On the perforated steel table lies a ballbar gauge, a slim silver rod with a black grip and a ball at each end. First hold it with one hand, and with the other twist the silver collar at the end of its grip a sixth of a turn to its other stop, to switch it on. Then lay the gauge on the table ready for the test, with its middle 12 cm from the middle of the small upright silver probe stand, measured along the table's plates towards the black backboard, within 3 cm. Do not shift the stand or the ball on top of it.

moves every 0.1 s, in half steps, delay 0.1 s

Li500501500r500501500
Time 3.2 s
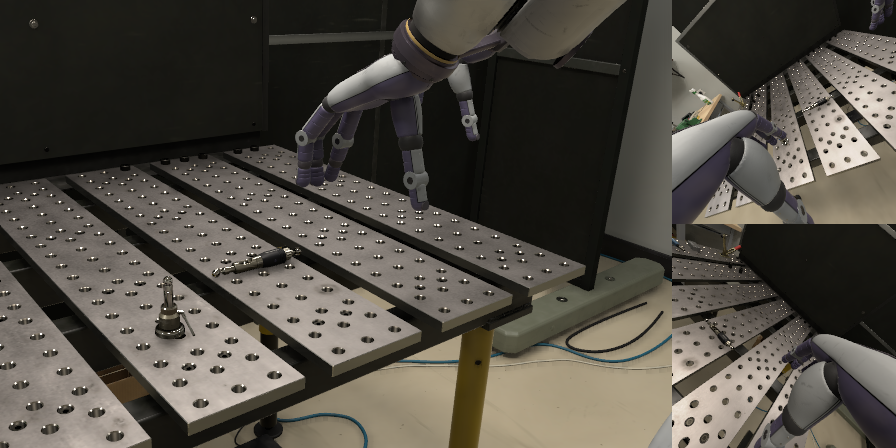C521 R541560523499600500424500565106t516488636i528615637m506616638r482616634 L509556431500600501576501436106t517512636i528385637m506384638r482384634

Rt500506501i499494501m500494500r501494500 L492508518t500494501i499506501m500506500r501506500
Rt500511501i499489501m500488500r501488500 L480520546500502500500t500489501i499511501m500512500r501512500
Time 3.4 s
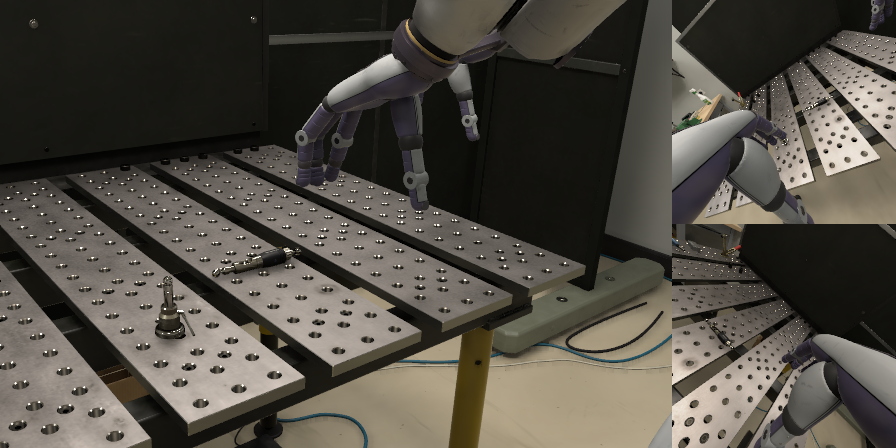C521 R541560523499600500424500565106t516488636i528614637m506616638r482616634 L508556431500600501576501436106t517512636i528386637m505385638r482385634

Rt500512501i499488500m500488500r501488500 L471528570502504499500t500488501i499513500m500512500r501512500
Rt500512500i499490500m500488500r501489500 L468534581502504499500t500488500i499511500m500512500r501512500
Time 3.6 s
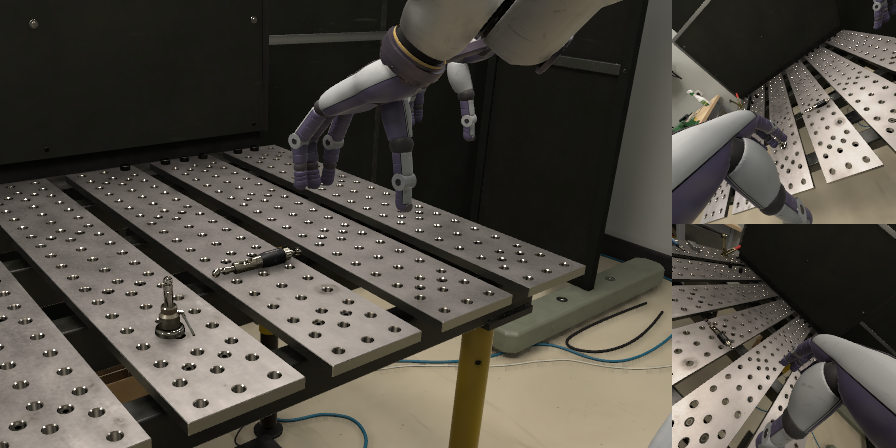C521 R541560523499600500424500565094t517496637i528606639m505607638r483607634 L506559437500600501576501435094t517504637i528394638m505393638r483393634

Rt500511500i499490500m500488500r501489500 L465538587503504501500t500489500i499510500m500512500r501512500
Rt500511500i499489500m500488500r501489500 L462538586504506500500t500489500i499512500m500512500r501512500
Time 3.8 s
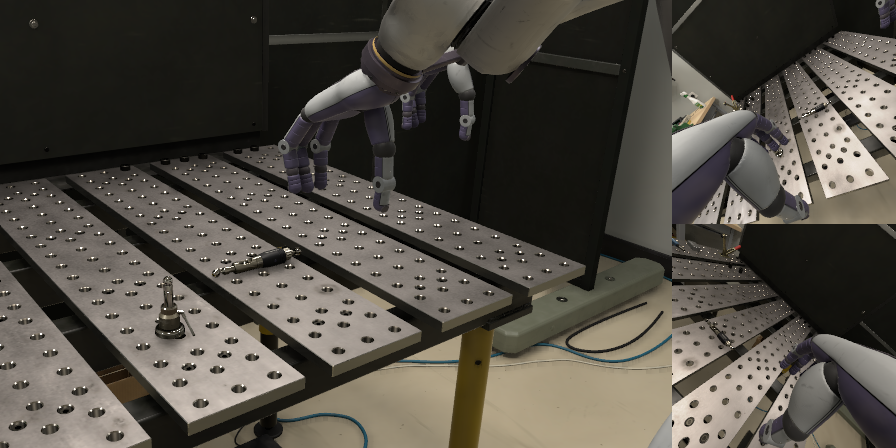C521 R541560523499600500424500565080t517504637i527600638m505600638r484601634 L502563447500600501575500434080t517496637i527401638m506400638r484400634

Rt500511500i499490500m500488500r501489500 L464538585504506500500t500499500i500499500m500502500r500505500
Rt500510500i499490500m500494500r501489500 L465538587503504501500t500492500i500503500m500501500r500504500
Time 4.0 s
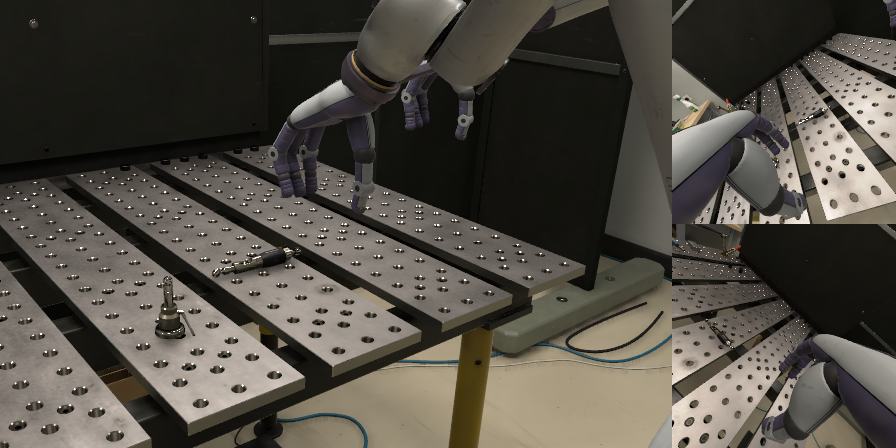C521 R541560523499600500424500565069t517509637i526594638m506594638r484595634 L499566454501600502573501432069t517491637i526407638m505406638r484406634

Rt500502500i500496500m500495500r500495500 L465538587504506500500t500499500i500503500m500503500
Rt500502500i500495500m500496500r500496500 L462540586504506500500t500497500i500503500m500505500r500503500
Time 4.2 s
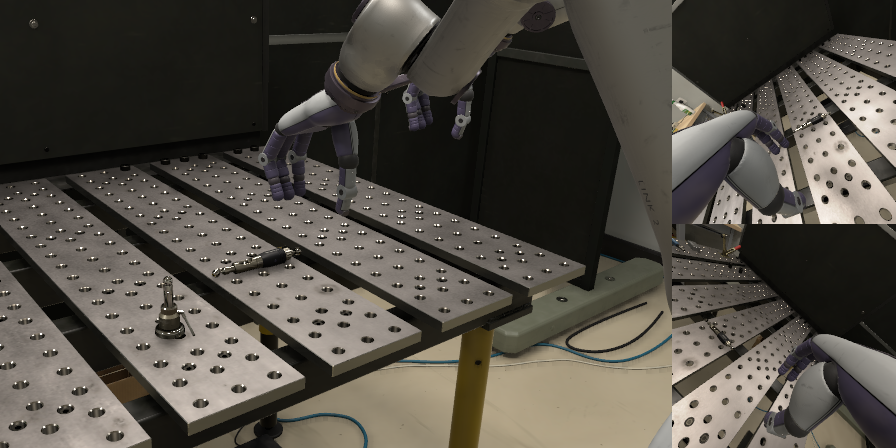C521 R541560523499600500424500565055t517516637i526587638m505588638r485586634 L494571466501600503572501431065t517488637i526407638m505407638r485409634

Rt500503500 L462542586505506501500t500498500i500504500m500505500r500502500
Rt500507499i500494499m500498499 L465542587505506501500t500491499i500505499m500502499
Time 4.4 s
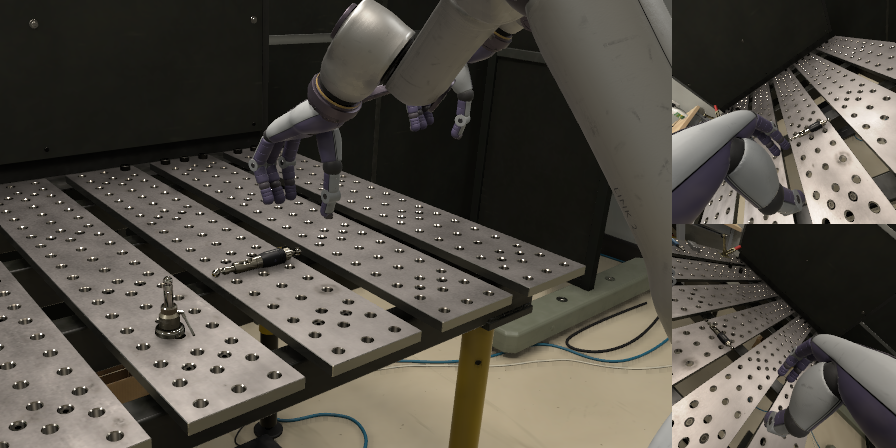C521 R541560523499600500424500565052t517516637i526585638m505585638r485585634 L490576475502600504570501429061t517488637i526409638m505410638r485411634

Rt500501500i500499500m500499500 L462546586504506500500t501479497i499511499m500505499
Rt499500500 L464546583504508500500t500498500i500502500m500501500
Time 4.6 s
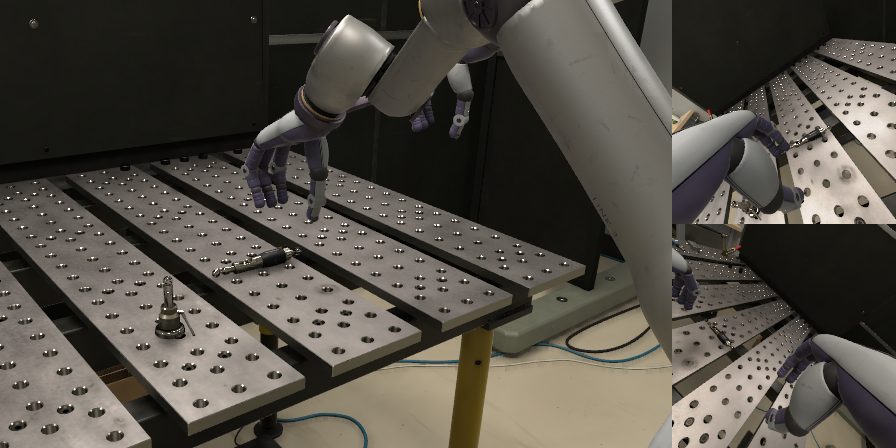C521 R541560523499600500424500565046t517520637i525582638m506584638r485584634 L486581485502600505569502427053t517482637i526413638m505412637r485411634

Rt500499500i500502500 L464550585505508501500t499507500i500497500
L466550582505508501500t499511501
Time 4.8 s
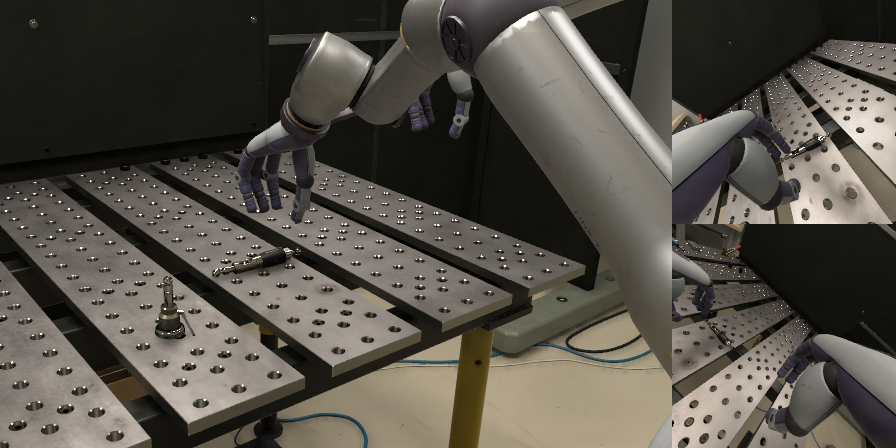C521 R541560523499600500424500565047t516519637i525583638m506584638r485584634 L483585491503600506567502426042t517474636i525417638m506414637r485411634

L466556577504510500500m500499500
L467562572506512499500
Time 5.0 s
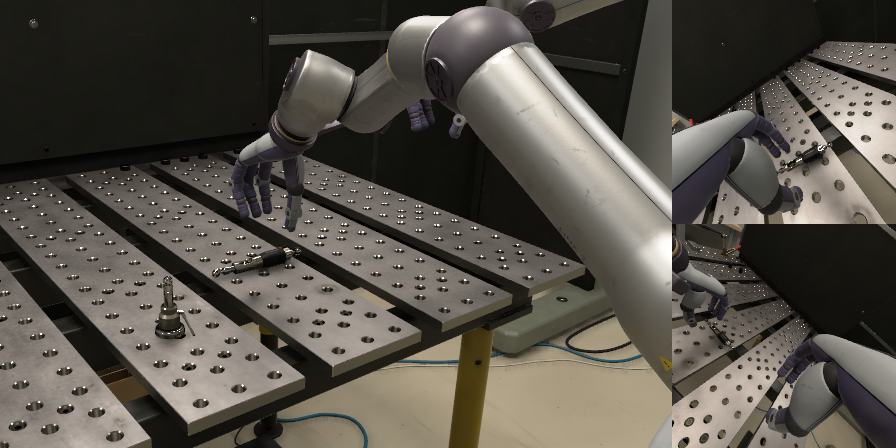C521 R541560523499600500424500565048t516519637i525584638m505583638r485584634 L479592502503600508564504423054t516484637i526413638m506413638r485411634

L474564559507512500500
L484558537505510501500
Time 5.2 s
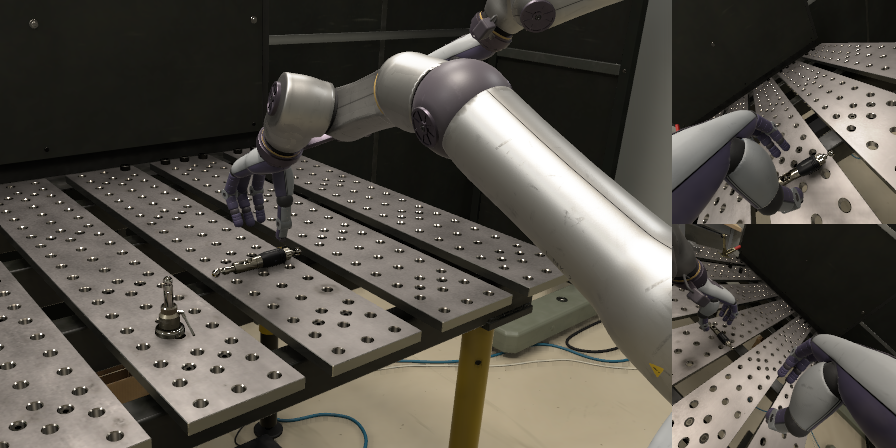C521 R541560523499600500424500565048t516519637i525584638m506583638r485584634 L476599510505599509560505420056t516484637i526412638m505412638r485411634

L490544519504506500500
L496522509
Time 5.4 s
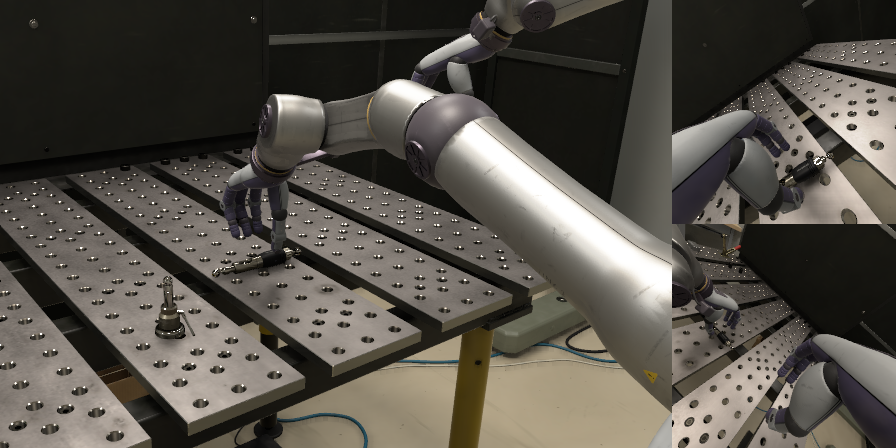C521 R541560523499600500424500565048t516519637i525584638m506583638r485584634 L475604513504599510558506418056t516485637i526412638m506412638r485411634

hold
L498500501
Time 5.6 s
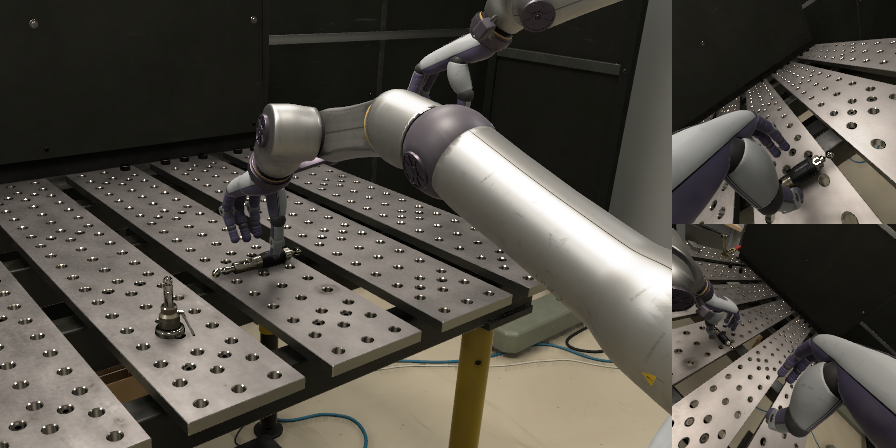C521 R541560523499600500424500565048t516519637i525584638m505583638r485584634 L474607514505599511557507418056t516485637i526412638m505412638r485411634

hold
hold
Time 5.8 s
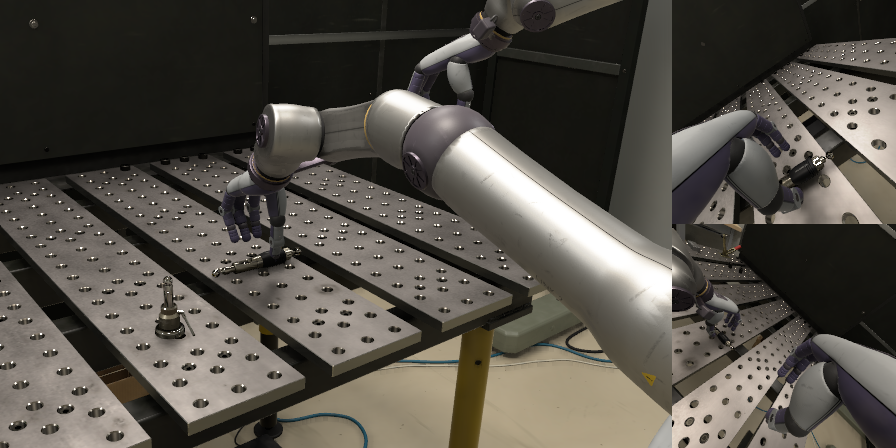C521 R541560523499600500424500565048t516519637i525584638m505583638r485584634 L474607514505599512557507418056t516485637i526412638m505412638r485411634

Lt500499500
L501502502t500493500i499506500m500506500r501506500
L504506502t500489500i499511500m500511500r501511500
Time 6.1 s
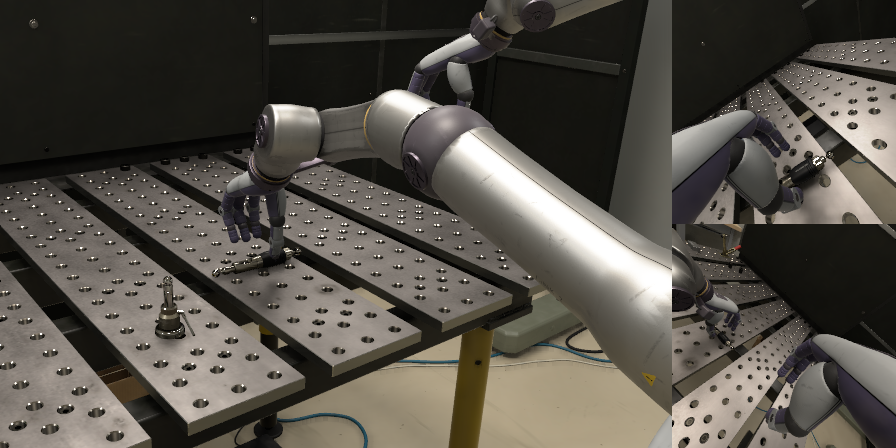C521 R541560523499600500424500565048t516519637i525584638m505583638r485584634 L474607514505599512557507418055t516484637i526412638m505413638r485411634

L505510501497502499500t501493499i500504500m500502500r501506500
L504510502t501500500i500501500m500501500
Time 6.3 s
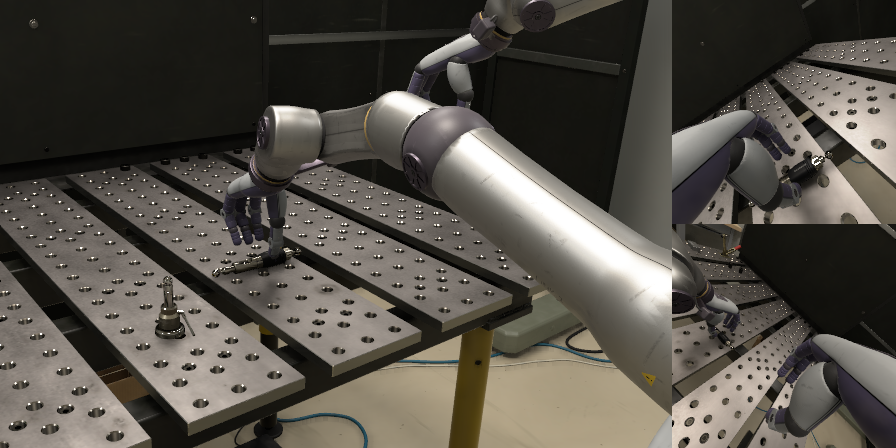C521 R541560523499600500424500565048t516519637i525584638m505583638r485584634 L474608514505599511557507418040t516477637i525420638m505420638r486419634

L504510502t500498500i500503500m500503500r500503500
L503508501499500498500t500492499i499507499m500505499
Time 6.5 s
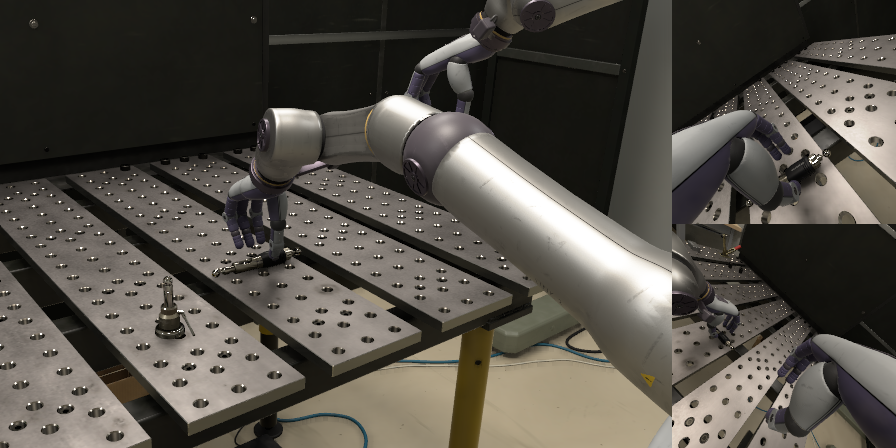C521 R541560523499600500424500565048t516519637i525584638m505583638r485584634 L475609514505599510556506417042t517477636i525419638m506418638r486419634

L503508501t500499500i500501500m500502500
L503510501499500498500t500497500i500502500m500501500
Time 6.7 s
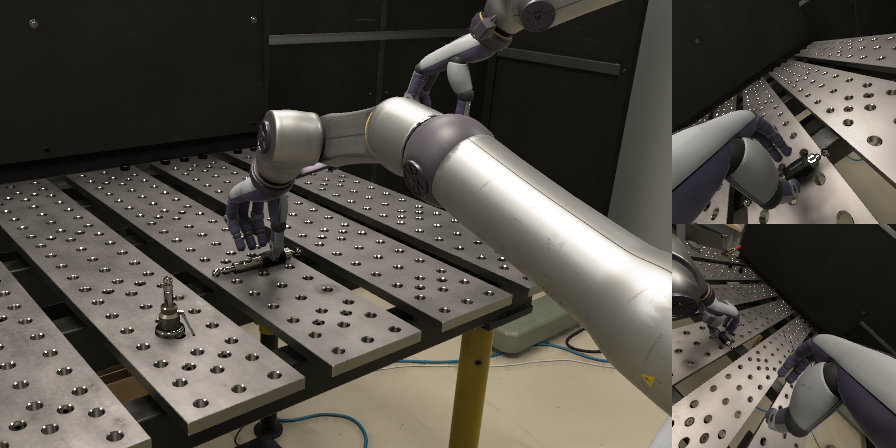C521 R541560523499600500424500565048t516519637i525584638m506583638r485584634 L475610514506599510556505417032t517472636i525424637m505422637r486422634

L501510502t501489498i499506499m500504499
L501510502497502499500t500498500i500501500m500501500
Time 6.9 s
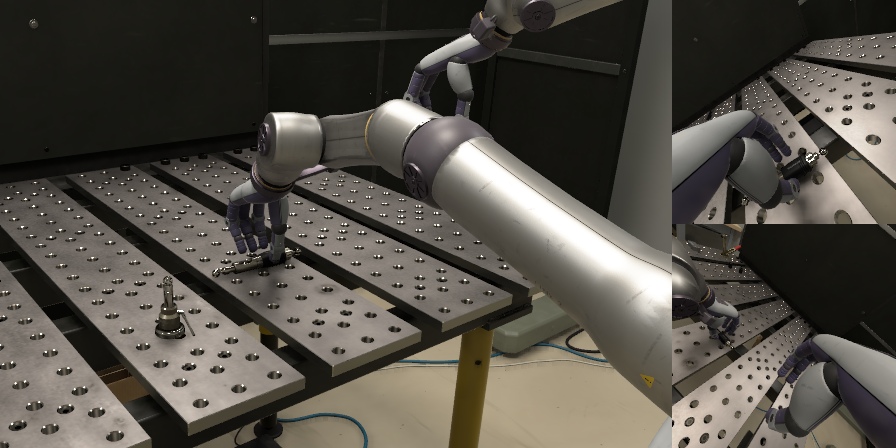C521 R541560523499600500424500565048t516519637i525584638m506583638r485584634 L475611514506599510556504417033t517472636i525424638m506423637r486423634

L501508502t499504501
L501510502
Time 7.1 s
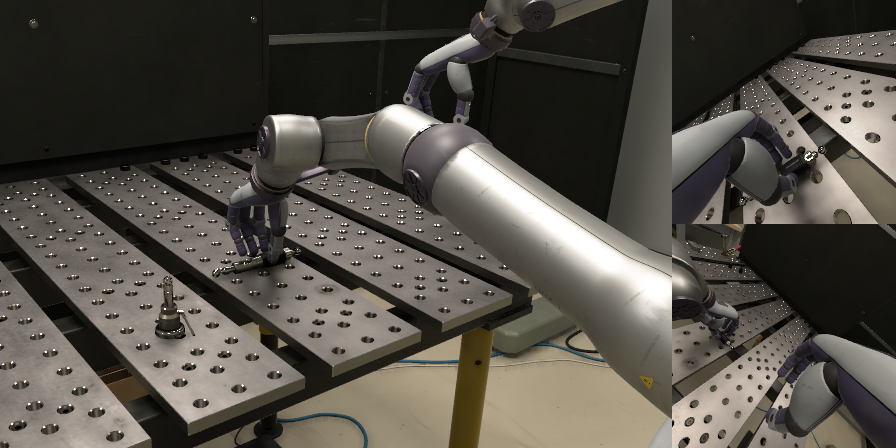C521 R541560523499600500424500565048t516519637i525584638m506583638r485584634 L475612515507599509556504417026t517468636i525426637m506424637r486423634

L501512502
L500512500
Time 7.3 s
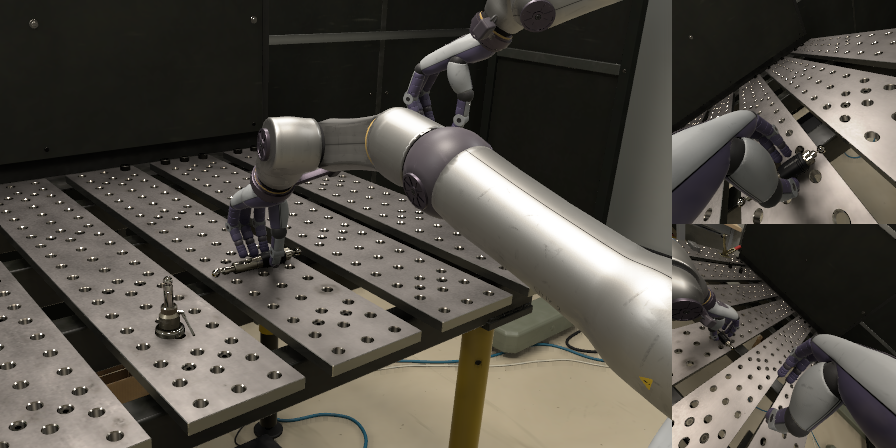C521 R541560523499600500424500565048t516519637i525584638m506583638r485584634 L476613515507599509555503417033t516473637i525424637m506423637r486423634

L500512500t500501500
L500512500
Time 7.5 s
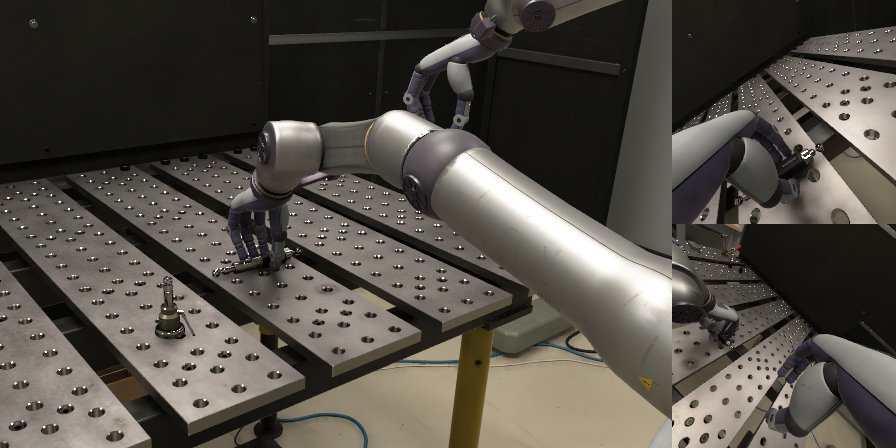C521 R541560523499600500424500565048t516519637i525584638m505583638r485584634 L476614515507599508555503417033t516473637i525424638m505423637r486423634

L500500500
hold
hold
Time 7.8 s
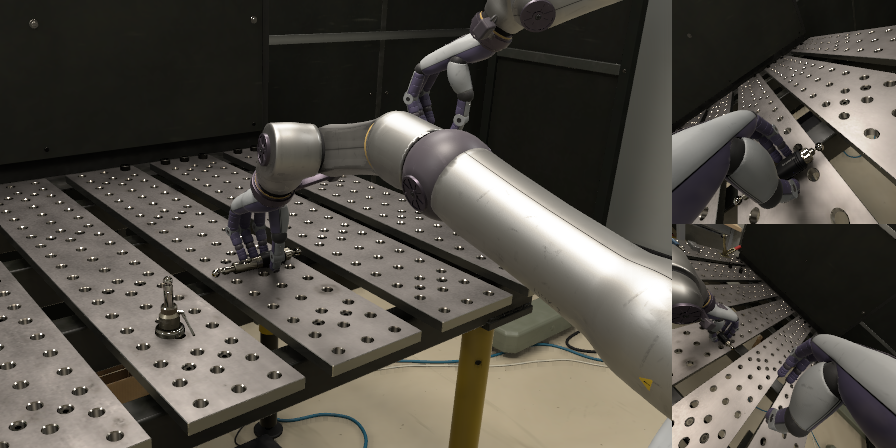C521 R541560523499600500424500565048t516519637i525584638m505583638r485584634 L476614515507599508555503417033t516473637i525424638m506423637r486423634

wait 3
Lt501499500r500502500
Lt500495500i500503500m500504500r500506500
hold
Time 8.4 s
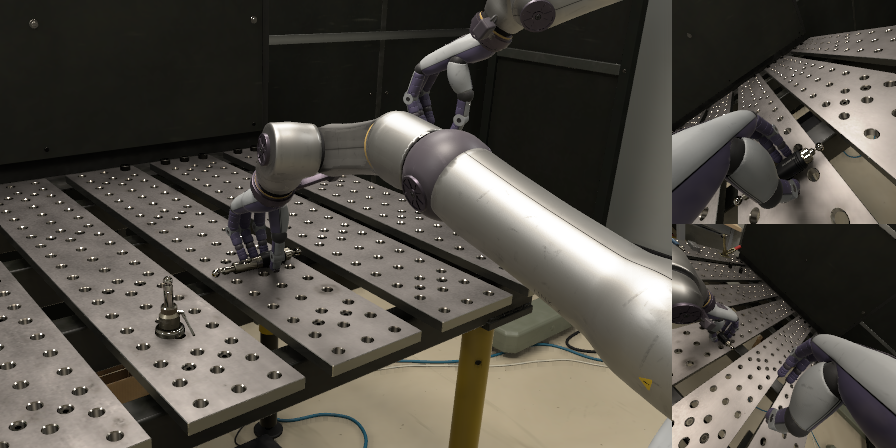C521 R541560523499600500424500565048t516519637i525584638m506583638r485584634 L476614515507599508555503417033t516473637i525424638m506423637r486424634

Lt500495500i500503500m500504500r501506500
Lt500496500i500503500m500504500r501506500
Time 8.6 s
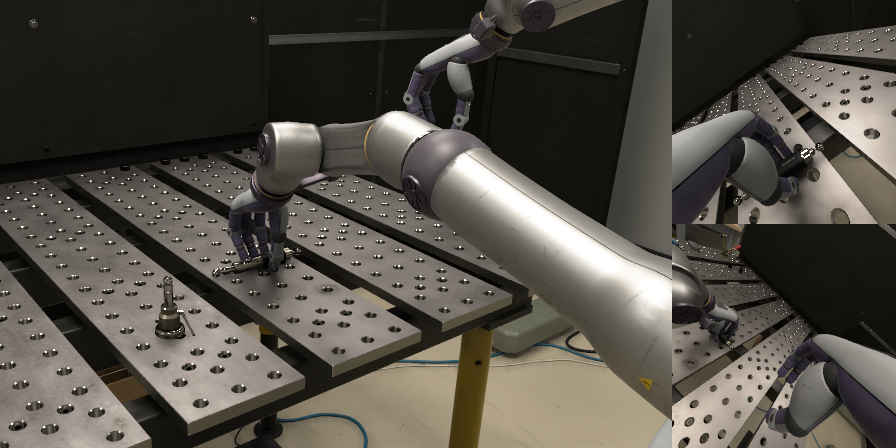C521 R541560523499600500424500565048t516519637i525584638m506583638r485584634 L476614515507599508555503417026t516470637i524427638m505427637r486428634

Lt500496500i500503500m500504500r501506500
Lt500495500i500503500m500504500r501506500
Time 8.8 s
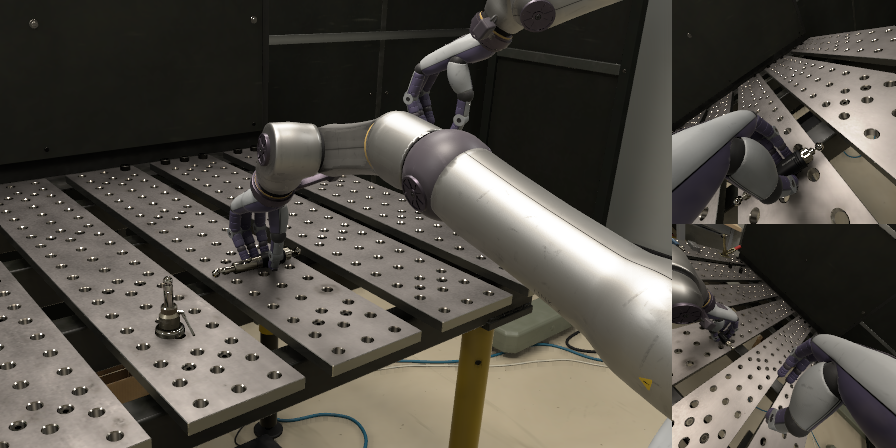C521 R541560523499600500424500565048t516519637i525584638m505583638r485584634 L476614515507599509555503417024t516468637i524428638m506428637r487431634

Lt500501500i500499501m500504501r500501500
Lt500497499i500500501m500499500r500500499
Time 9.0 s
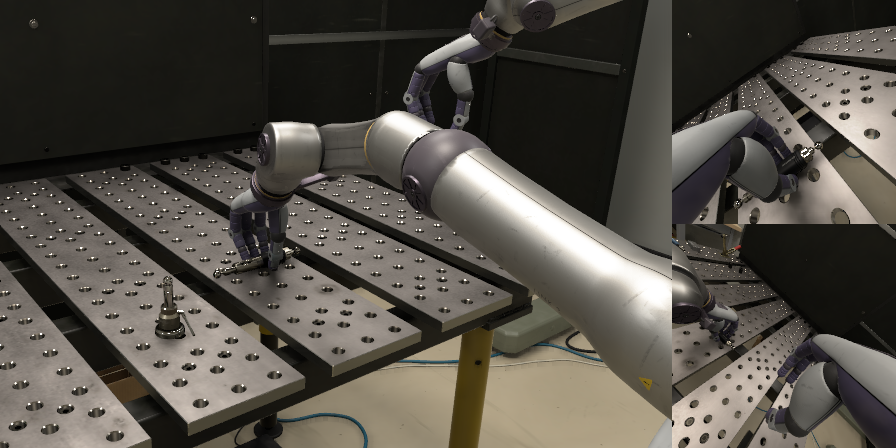C521 R541560523499600500424500565048t516519637i525584638m505583638r485584634 L476614515507599509555503417021t517467637i524429638m506431638r487435634

Lt501486496i499507498m500502499
Lt502475492i499513496m500505497r500502499
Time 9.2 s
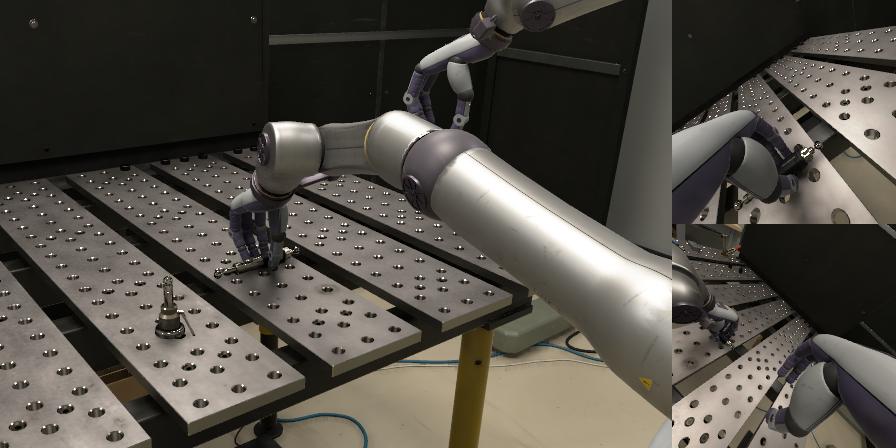C521 R541560523499600500424500565048t516519637i525584638m505583638r485584634 L476614515507599509555504417021t517467637i524428639m506431638r487434634

Lt503471489i499516494m500508496r500504499
hold
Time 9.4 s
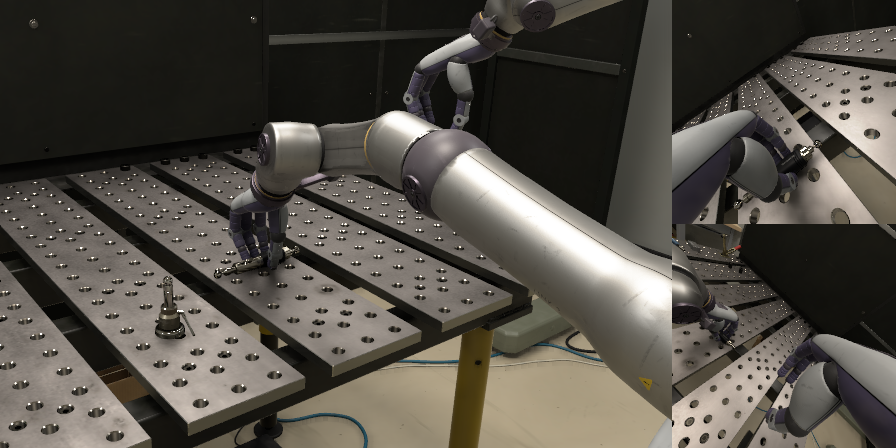C521 R541560523499600500424500565048t516519637i525584638m506583638r485584634 L476614515507599509555504417018t517465637i524429638m506431638r487434634

Li499517494m500509496
Lm500509497r500504499
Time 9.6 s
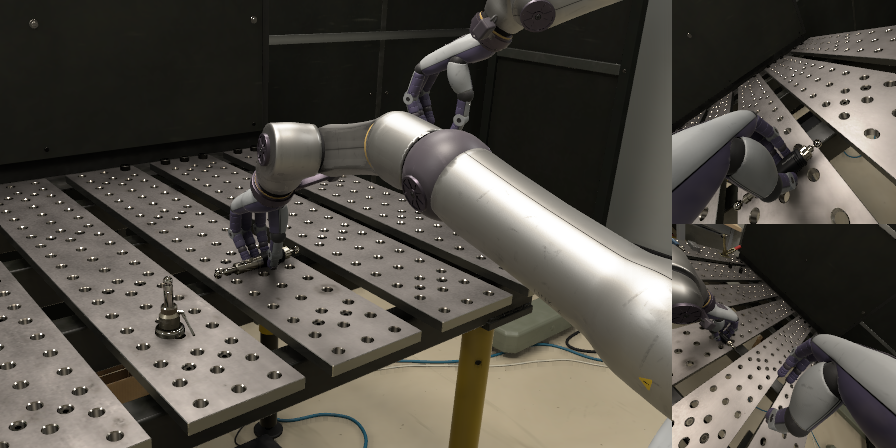C521 R541560523499600500424500565048t516519637i525584638m506583638r485584634 L476614515507599509555503417018t517464636i524429638m505431637r487435634

hold
hold
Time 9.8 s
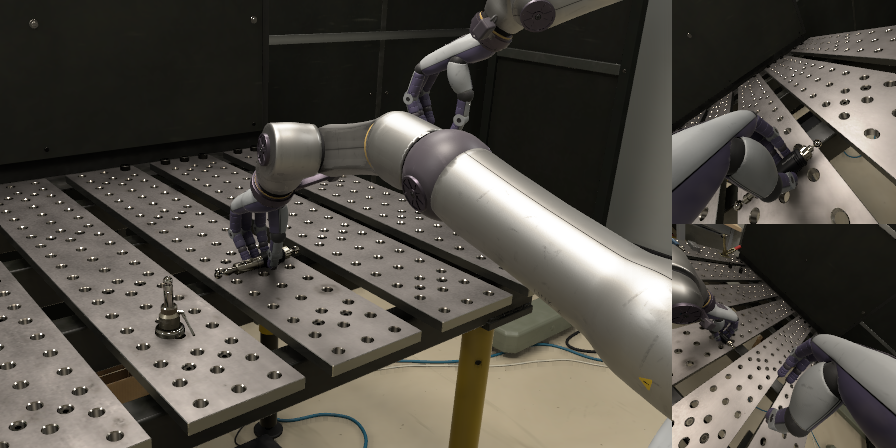C521 R541560523499600500424500565048t516519637i525584638m506583638r485584634 L476614515507599509555504417018t517464636i524429638m506432637r487435634

R472496504489510504500 L502474499502498496500
R446494506475518509500 L502450496505496493500
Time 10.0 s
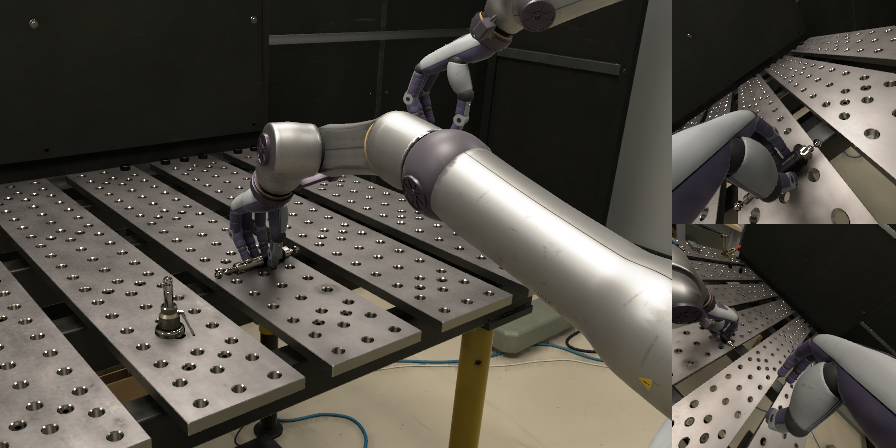C521 R540560523499600499424500565048t516519637i525584638m506583638r485584634 L476614515507599509556503417018t517464637i524429638m506432638r487435634

R436498502471520510500 L504440491510494485500
R438498501471520510500 L508440486517494477500
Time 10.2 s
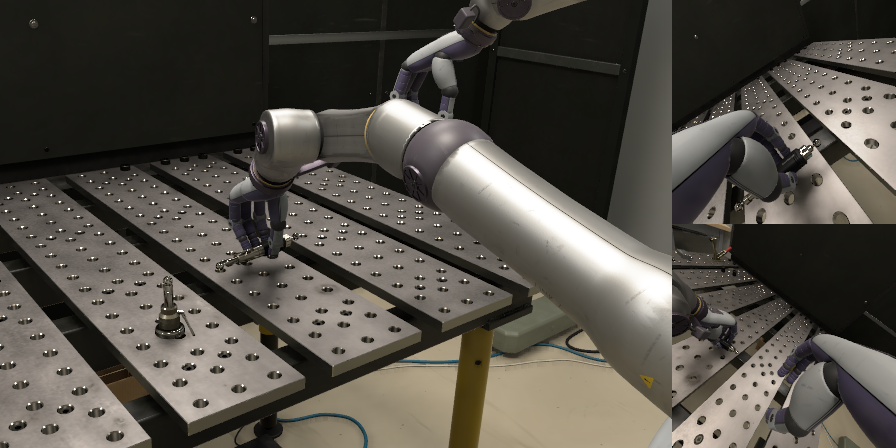C521 R533559523494599488430505571048t516519637i525584638m505583638r485584634 L476608514510599512557504418018t517464637i524429638m505432638r487435634

R443500501471520510500 L509444479519492473500
R449502499471522510500 L514446476519492473500
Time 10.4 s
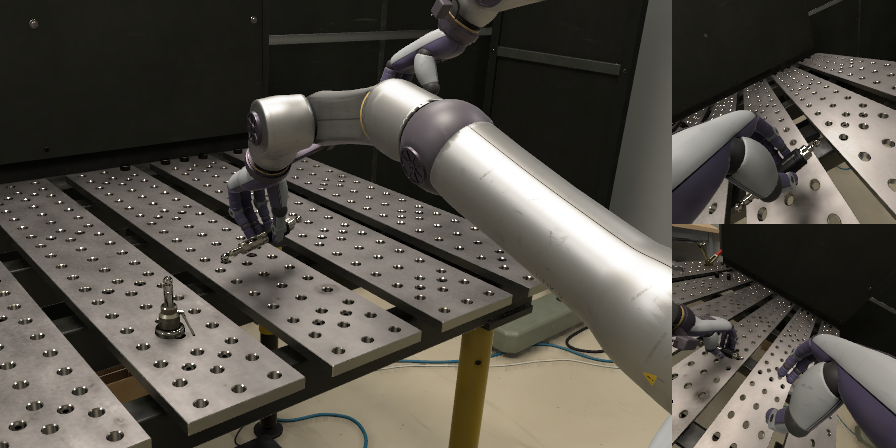C521 R526559523490597478435511575048t516519637i525584638m506583638r485584634 L478601513519596519560504420017t517464637i524429638m505432638r487435634

R452504497471522510500 L518448471519492473500t501473489r500505498
R454506496472522511500 L523450468516492472500
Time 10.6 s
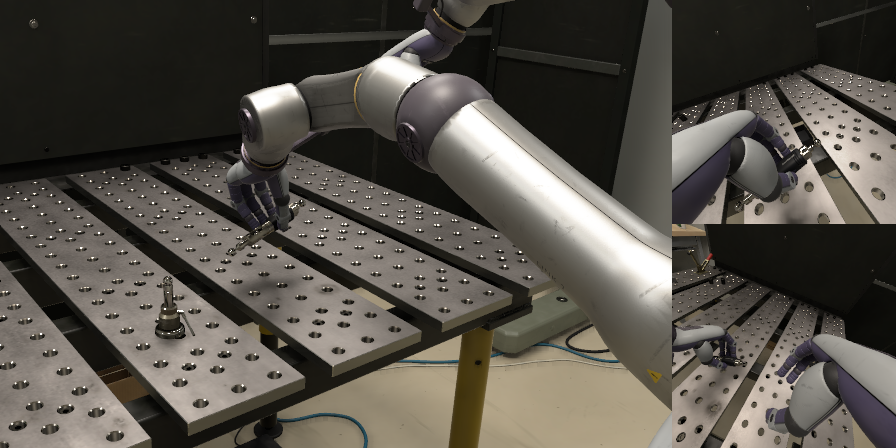C521 R520559522484593468441517579048t516519637i525584638m505583638r485584634 L480595511528592527562503422017t517464637i524429638m506432638r487435634

R458510494472520511500 L526452464516492472500
R461512492470520512500 L530454460519492473500
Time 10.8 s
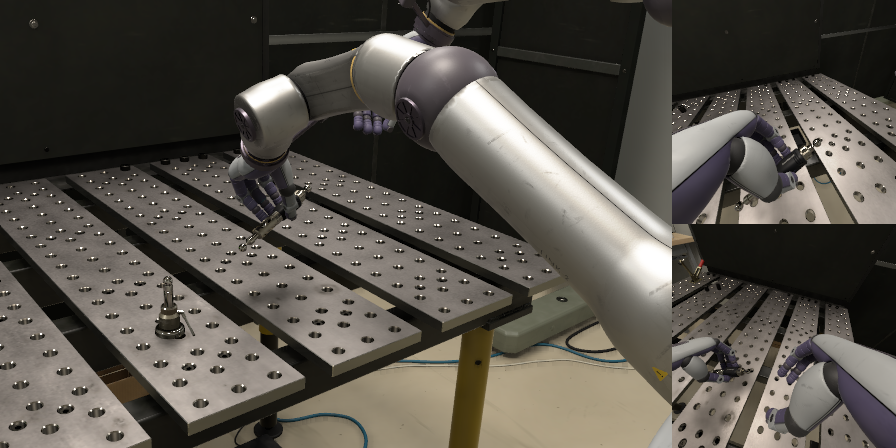C521 R515560521478589459446524581048t516519637i525584638m506583638r485584634 L483590507536587533565502424017t517464636i524429638m506432638r487435634

R465516490469522511500 L532460459517492474500
R469518490471522510500 L532466463515494478500
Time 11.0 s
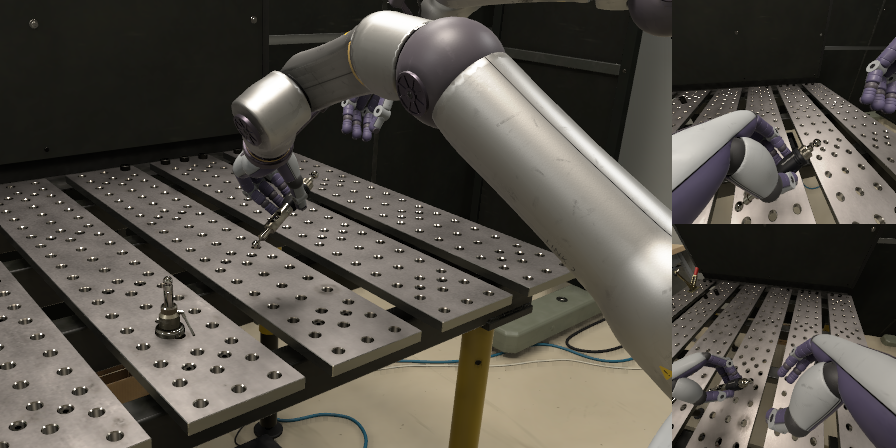C521 R511561520470582451452531582048t516519637i525584638m506583638r485584634 L486585503543580541568501427017t517464636i524429638m505432638r487435634

R470520487471522510500 L520478475508496486500
R473520485472520511500
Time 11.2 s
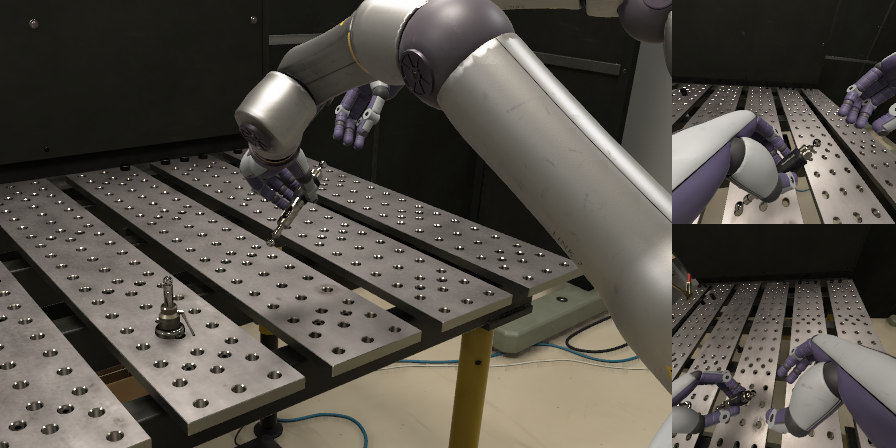C521 R507563518464575445457539582048t516519637i525584638m505583638r485584634 L490581500548575546570500428017t517464636i524429638m506432638r487435634

R477524483475518509500
R480524481481514506500
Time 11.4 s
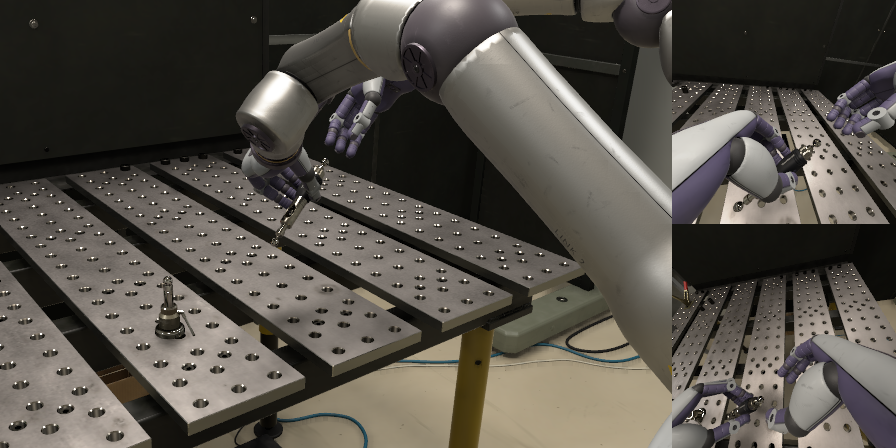C521 R504565516456568441461546580048t516519637i525584638m505583638r485584634 L490581499549574546570499428017t517464636i524429638m506432638r487435634

R489514485490508503500
R498502492
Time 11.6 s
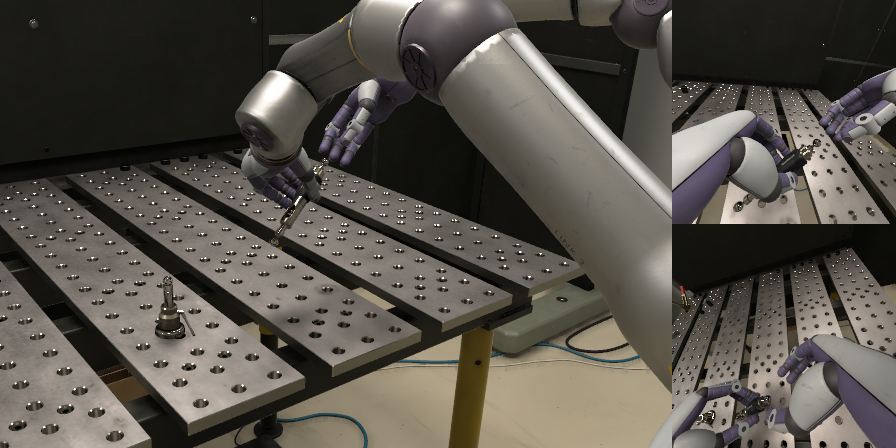C521 R502567514453563439464550579048t516519637i525584638m505583638r485584634 L490581499549574546570499428017t517464636i524429638m506432638r487435634

hold
R500500500
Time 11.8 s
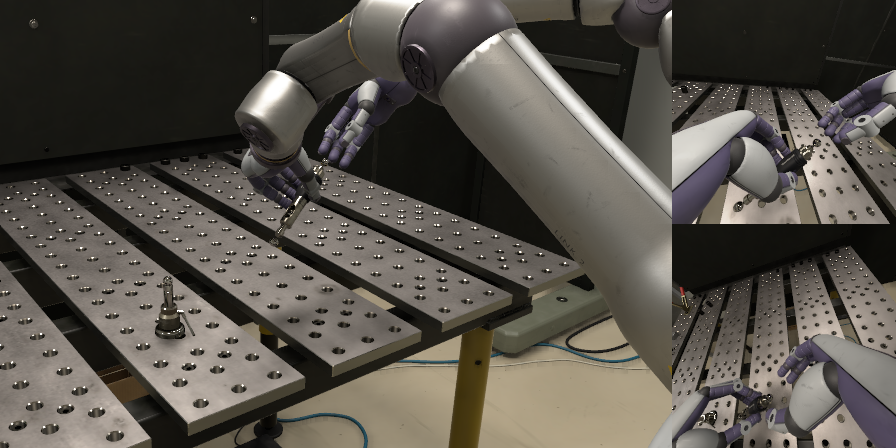C521 R502567514452563439465550579048t516519637i525584638m505583638r485584634 L490581499549574546570499428017t517464636i524429638m506432638r487435634

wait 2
R486514480t500505500i500495500m500495500r500494500
R473528460501498497500
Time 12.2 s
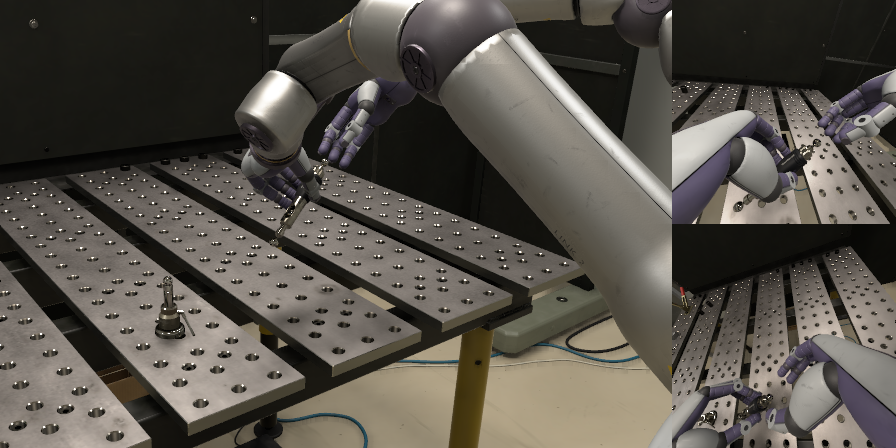C521 R502567514452563439465550579048t516519637i525584638m505583638r485584634 L490581499549574546570499428017t517464636i524429638m506432638r487435634

R474528462t500505500i500495500m500495500r501494500 L500500500502500499500t500473490i499516495m500509496
R482522473t500504500i500495500m500495500r501494500
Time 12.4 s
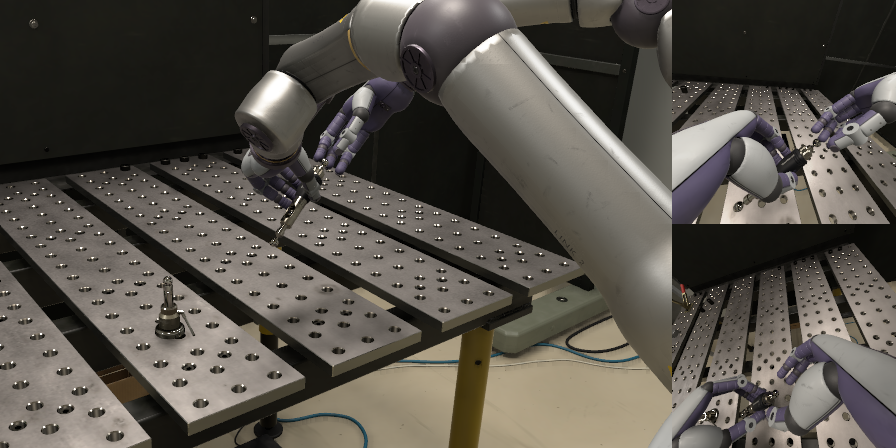C521 R499570509453564439464550579041t517523637i525580638m505580638r486580634 L490581499549574546570499428017t517464636i524429638m505432638r487435634

R488518484t500504500i500495500m500495500r501494500
R492510491t500504500i500495500m500495500r501494500
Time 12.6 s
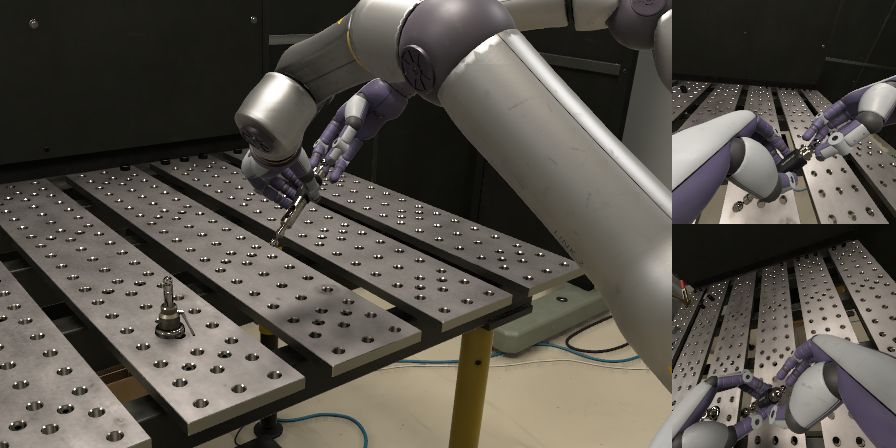C521 R497572507453564439464550579036t517525637i525577638m505577638r486576634 L490581499549574546570499428018t517465637i524429638m505432638r487435634

R498504497t500504500i500495500m500495500r501494500
Rt500504500i500495500m500495500r501494500
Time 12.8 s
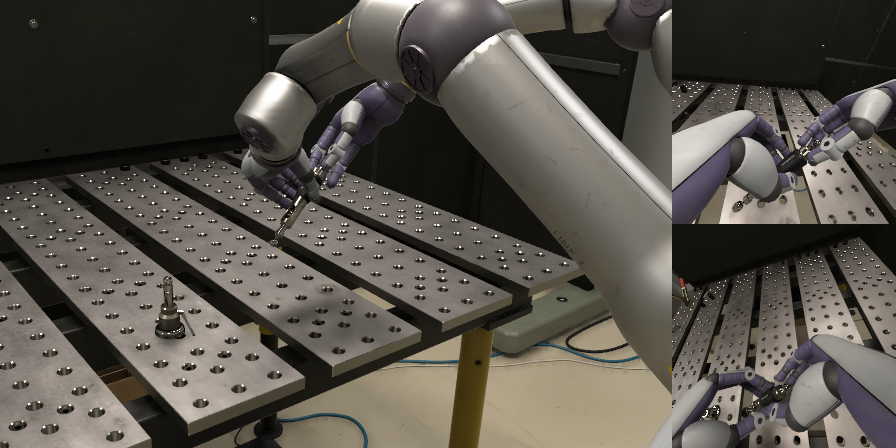C521 R496574505453564439465550579030t517527637i525574638m505574638r486572634 L490581499549574546570499428018t517465637i524429638m505432637r487435634

Rt500504500i500495500m500495500r501494500
Rt500505500i500495500m500495500r501494500
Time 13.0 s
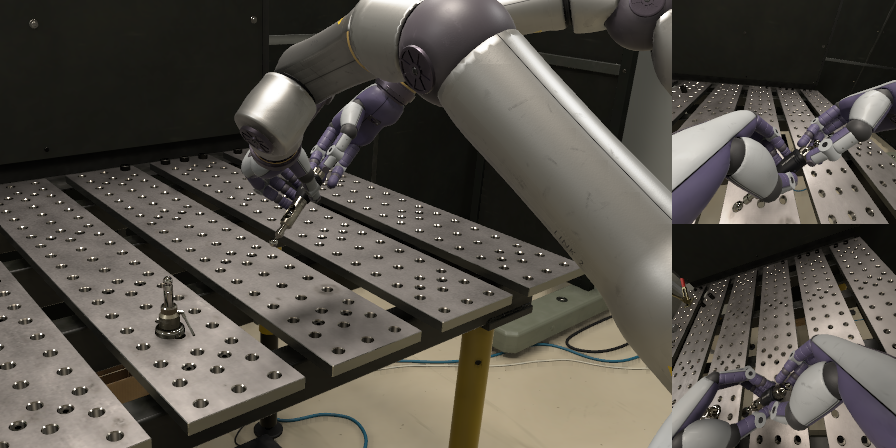C521 R496574505453564439464550579025t517530637i524571638m505570638r487568634 L490581499549574546570499428018t517465637i524430638m505432637r487435634

Rt500505500i500500499m500494500r501494500
R500500500t500505500i500501500m500500499r501494500
